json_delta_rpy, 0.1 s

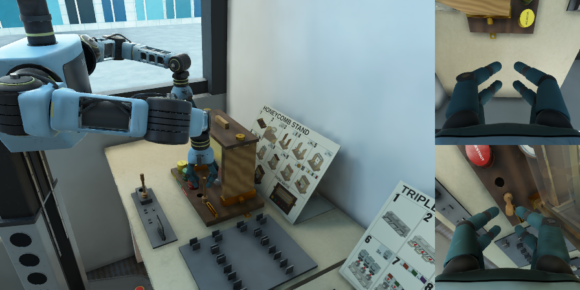R 435 11 126, 2 0 -100, 98 -21 2, 25, tips 18 -21 131, 19 20 131, -19 21 131, -19 -20 131. L 393 350 220, 0 0 -100, -95 -32 0, 19, tips 19 18 131, 19 -17 131, -19 -17 131, -19 18 131. Base. Camera 360 -822 717, 13 87 -48, 99 -15 0

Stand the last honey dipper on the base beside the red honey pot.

{"right": {"position": {"x": -12.1, "y": 3.4, "z": 9.8}, "grip": 0.25}}
